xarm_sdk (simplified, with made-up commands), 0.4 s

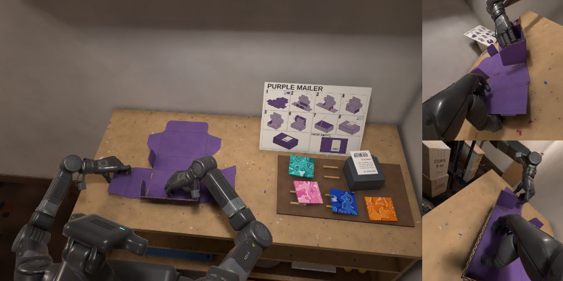R 495 -36 17, 1 0 -100, 1 100 0, 63, tips 16 8 124, 21 87 125, 4 84 125, -13 86 122, -28 88 109. L 557 227 14, 13 -28 -95, -41 86 -31, 28, tips 16 -17 107, 16 -76 107, 6 -43 74, -10 -40 66, -21 -39 60. Base. Camera -199 -300 1241, 62 11 -77, 12 -99 -5
right.set_servo_cartesian([494.8, -35.5, 16.7, 179.9, 0.3, 179.6])
right.set_gripper_position(553)
right.move_thumb(16.1, 8.2, 124.0)
right.move_index(21.0, 87.4, 125.0)
right.move_middle(3.8, 84.0, 124.5)
right.move_ring(-12.5, 86.1, 121.8)
right.move_little(-27.8, 88.1, 108.9)
left.set_servo_cartesian([557.4, 226.9, 13.5, -162.0, 0.0, -154.3])
left.set_gripper_position(248)
left.move_thumb(15.7, -17.0, 106.5)
left.move_index(16.2, -76.4, 107.0)
left.move_middle(6.3, -43.5, 74.1)
left.move_ring(-10.1, -40.0, 65.7)
left.move_little(-21.1, -38.7, 59.6)
base.move(0.0, 0.0, 0.0)

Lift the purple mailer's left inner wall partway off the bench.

right.set_servo_cartesian([493.3, -39.4, 0.5, 181.4, -0.1, 179.6])
right.set_gripper_position(529)
right.move_thumb(14.9, 10.0, 124.3)
right.move_index(21.3, 84.3, 125.8)
right.move_middle(3.9, 84.9, 125.6)
right.move_ring(-12.6, 86.0, 121.7)
left.set_servo_cartesian([558.4, 193.6, 61.4, -145.8, 0.0, -154.3])
left.set_gripper_position(245)
left.move_thumb(15.7, -16.8, 106.4)
left.move_middle(6.3, -43.5, 74.2)
left.move_ring(-10.1, -39.9, 65.7)
left.move_little(-20.8, -38.7, 59.6)
base.move(0.0, -0.1, 0.0)
